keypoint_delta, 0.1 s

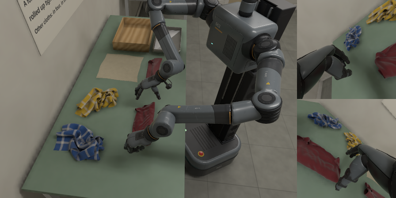R 4 858 813, 0 100 0, -100 0 8, 96, tips 17 -12 122, 29 105 124, 6 106 125, -17 98 123. L -44 845 496, -1 100 0, 100 1 0, 19, tips 16 -29 124, 25 -65 124, 6 -64 124, -13 -40 66. Base. Camera 963, 1 73 68, 100 -1 0

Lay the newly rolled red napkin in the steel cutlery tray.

R500500499t500500500i499498501m500500499r500505499 L500500500495500500504500500t500500500i500500500m500500500r500500500 B500500500
